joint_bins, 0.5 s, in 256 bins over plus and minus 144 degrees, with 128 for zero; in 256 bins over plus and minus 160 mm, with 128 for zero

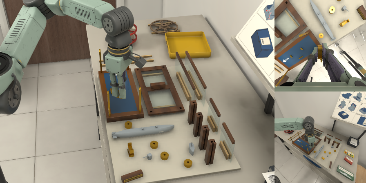R joints -68 111 69 121 61 95 -22, 594 7 152, 0 -1 -100, -59 -81 1, 11. Torso joints 565. Base. Camera 458 -913 891, 16 76 -62, 98 -20 0

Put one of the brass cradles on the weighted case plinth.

120 127 135 125 132 125 116 1 128 128 128 128
